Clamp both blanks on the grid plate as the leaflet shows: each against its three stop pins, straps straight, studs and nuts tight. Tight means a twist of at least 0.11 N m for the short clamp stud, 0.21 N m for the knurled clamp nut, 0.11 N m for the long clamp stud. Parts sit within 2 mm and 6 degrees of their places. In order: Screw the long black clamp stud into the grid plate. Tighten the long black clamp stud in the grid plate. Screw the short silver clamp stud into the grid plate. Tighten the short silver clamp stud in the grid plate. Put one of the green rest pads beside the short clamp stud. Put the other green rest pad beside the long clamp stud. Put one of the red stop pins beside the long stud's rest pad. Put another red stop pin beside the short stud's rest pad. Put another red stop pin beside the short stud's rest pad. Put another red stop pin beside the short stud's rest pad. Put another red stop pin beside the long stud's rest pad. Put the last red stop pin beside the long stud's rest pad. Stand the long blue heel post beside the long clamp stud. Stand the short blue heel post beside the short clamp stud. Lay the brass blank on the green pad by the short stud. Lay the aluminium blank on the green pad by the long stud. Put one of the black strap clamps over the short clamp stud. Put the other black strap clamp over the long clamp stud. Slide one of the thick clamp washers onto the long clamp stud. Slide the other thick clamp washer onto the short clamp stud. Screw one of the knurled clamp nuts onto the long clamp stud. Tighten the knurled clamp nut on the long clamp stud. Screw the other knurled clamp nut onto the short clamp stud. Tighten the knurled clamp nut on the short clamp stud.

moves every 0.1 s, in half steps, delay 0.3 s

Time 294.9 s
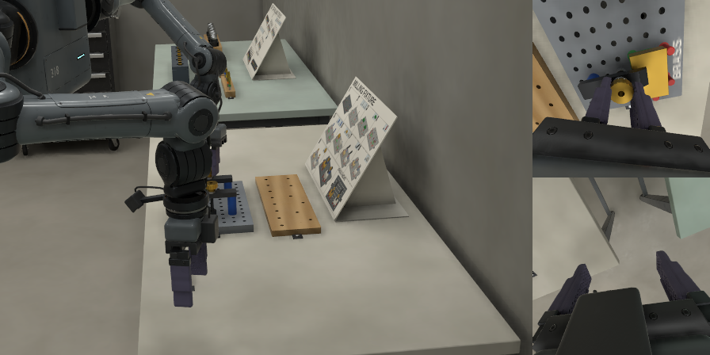C521 R468649529500600500485500401094e410565489 L460677737500600500405500530040e418558774

L500500500500460500500
L500500500499416502500
L500500500499394502500
L500500500500388500500
L498500499500388500500
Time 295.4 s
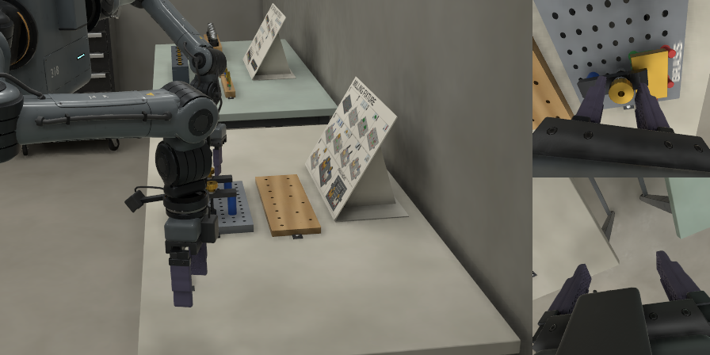C521 R468649529500600500485500401094e410565489 L460677737500600500400500509042e418558774

L500500500500388500500
L500500500500388500500
L500500500502388501500
L500500500502388501500
L501500498500388500500
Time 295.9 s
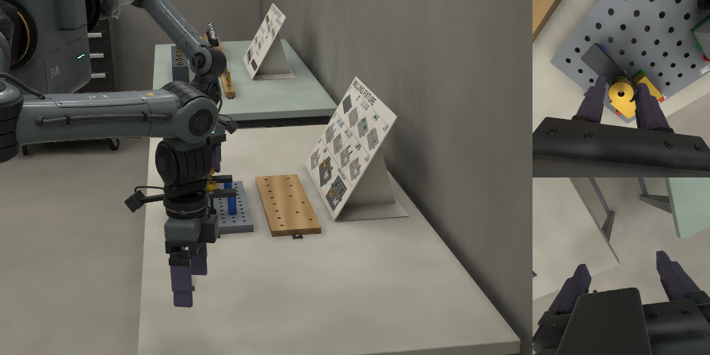C521 R468649529500600500485500401094e410565489 L460677737500600499454499411042e418558774

L500500500500388500500
L499500502500388500500
L500500500500388500500
L500500500500388500500
L500500500500388500500
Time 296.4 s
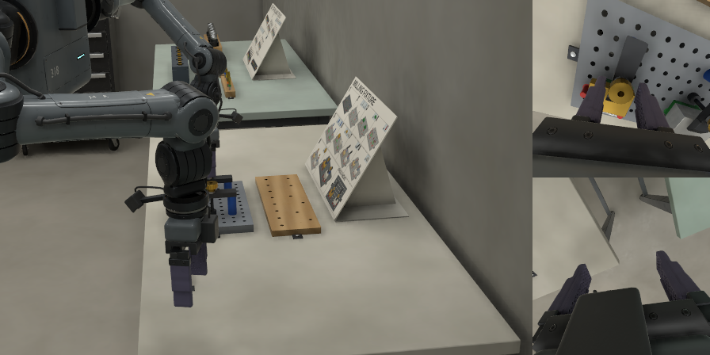C521 R468649529500600500485500401094e410565489 L460677737500600500547500412042e418558774

L500500500499388502500
L500500500499388502500
L500500500500388500500
L500500500502388501500
L500500500499388502500
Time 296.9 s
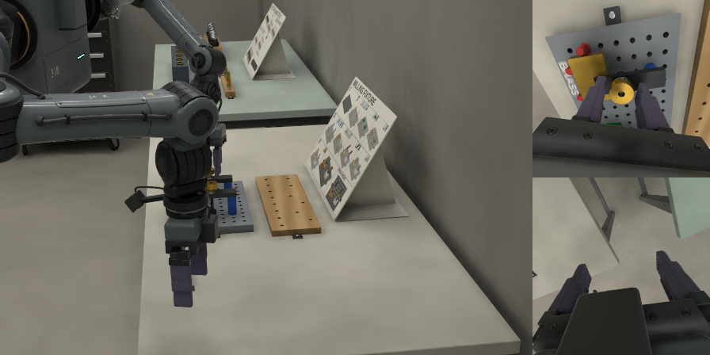C521 R468649529500600500485500401094e410565489 L460677737500600499600500499042e418558774

L501500498500388500500
L499500502502388501500
L500500500500390500500
L500500500500388500500
L500500500499388502500
